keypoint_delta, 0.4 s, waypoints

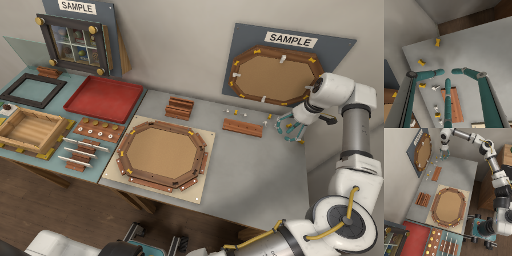R 400 670 413, 1 100 10, -85 6 -53, 22, tips 0 -17 200, 16 9 200, -15 8 200. Base. Camera 1583, 1 84 55, 100 -1 0

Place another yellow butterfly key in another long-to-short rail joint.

R584524495504500496505500513t500499500i500500500m500500500 B500500500
